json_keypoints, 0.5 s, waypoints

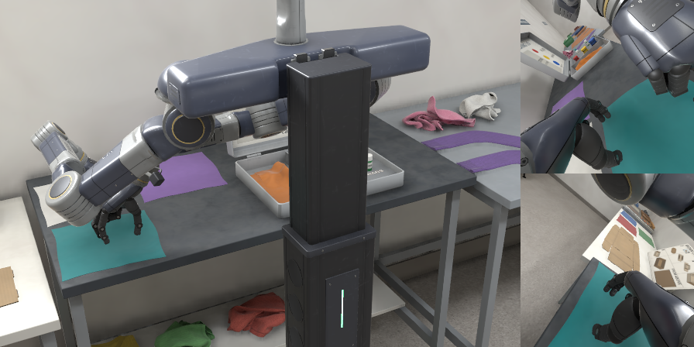R 280 345 64, -1 0 -100, 8 100 0, 60, tips 15 9 124, 24 84 126, 6 84 125, -10 41 66, -21 39 59. L 441 337 61, 0 1 -100, 8 100 1, 61, tips 15 -9 125, 24 -85 125, 6 -85 125, -10 -40 66, -22 -39 59. Base. Camera -1145 629 924, 81 -38 -45, -44 -90 -3
{"right": {"points": [281.4, 344.7, 183.6, 277.3, 304.7, 63.6, 283.5, 384.9, 63.6], "thumb": [15.1, 8.8, 124.3], "index": [23.5, 84.3, 125.5], "middle": [5.9, 84.2, 124.9], "ring": [-9.7, 40.8, 65.6], "little": [-21.0, 39.5, 59.1]}, "left": {"points": [441.6, 336.0, 181.0, 444.3, 377.1, 61.2, 438.1, 296.2, 60.8], "thumb": [15.3, -9.0, 124.7], "index": [23.7, -85.0, 125.4], "middle": [6.4, -85.1, 125.2], "ring": [-10.0, -40.2, 65.8], "little": [-21.5, -39.2, 59.4]}, "base": [0.0, 0.0, 0.000]}

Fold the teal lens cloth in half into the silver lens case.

{"right": {"points": [281.9, 371.5, 162.9, 278.1, 332.5, 42.6, 284.4, 412.4, 43.1], "thumb": [15.2, 8.3, 124.6], "index": [23.5, 84.1, 125.5], "ring": [-9.8, 40.7, 65.4], "little": [-21.6, 39.5, 58.5]}, "left": {"points": [441.5, 358.3, 162.5, 444.3, 399.8, 42.9, 438.1, 318.9, 42.2], "thumb": [15.5, -8.8, 124.3], "index": [23.7, -84.7, 125.6], "middle": [6.5, -84.4, 125.1], "little": [-21.1, -39.2, 58.7]}, "base": [0.0, -0.1, 0.000]}
